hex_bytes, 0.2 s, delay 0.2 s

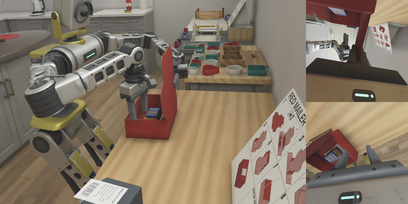R -70 426 897, 3 100 9, -57 9 -82, 54. L 58 416 1140, -20 20 -96, 97 -8 -22, 9. Base. Camera 570, -2 40 92, 100 5 0

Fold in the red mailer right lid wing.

94279573A990530A486B3800800800800800800FFF800800800
